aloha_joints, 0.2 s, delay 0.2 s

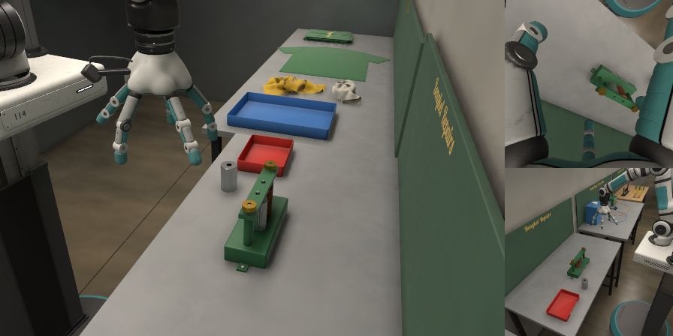R joints 7 12 113 0 55 -84, 520 -60 359, 0 0 -100, 23 97 0, 154, tips 0 -85 147, 113 -37 129, 50 69 147, -50 69 147, -113 -37 129. Torso joints 855. Base. Camera 909 -592 676, -33 80 -50, 92 40 3
[0.130, 0.205, 1.973, -0.003, 0.965, -1.466, 0.98, 0.000, -0.085, 0.147, 0.113, -0.037, 0.129, 0.050, 0.069, 0.147, -0.050, 0.069, 0.147, -0.113, -0.037, 0.129, 0.855, 0.000, 0.000, 0.000]

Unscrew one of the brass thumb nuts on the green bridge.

[0.057, 0.295, 1.946, 0.003, 0.900, -0.628, 0.79, 0.000, -0.072, 0.147, 0.113, -0.037, 0.129, 0.040, 0.055, 0.147, -0.040, 0.055, 0.147, -0.112, -0.036, 0.130, 0.855, 0.000, 0.000, 0.000]
